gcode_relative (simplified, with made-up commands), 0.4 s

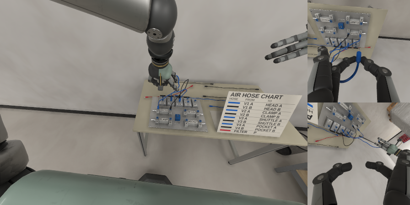R 561 -387 1365, 20 73 -65, -71 56 42, 30, tips 0 -25 129, 23 99 132, 0 23 131, -23 102 129. L 526 14 1232, 34 -1 -94, 0 100 -1, 6, tips 0 12 144, 23 -84 143, 0 -12 146, -23 -78 145. Base. Head 6 49. Camera 132 3 1553, 65 7 -76, 10 -99 0

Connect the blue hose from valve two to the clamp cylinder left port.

T1 G91 G1 X-0.7 Y-2.8 Z0.9 A2.1 B-0.5 C0.3 S29.9
T2 G91 G1 X-14.7 Y5.5 Z-57.9 A0.6 B-7.2 C-12.5 S0.0
